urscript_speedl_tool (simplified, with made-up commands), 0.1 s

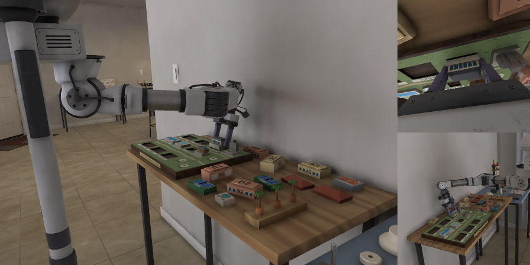R 77 303 1181, -27 95 -16, 51 0 -86, 71. Base. Camera 1178, -1 21 98, 100 5 0

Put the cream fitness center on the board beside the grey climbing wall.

speedl(in_tool([0.011, 0.000, 0.036, 0.00, 0.00, 0.00]), a=5)
rq_move(112)
set_base([0.000, 0.000, 0.00])
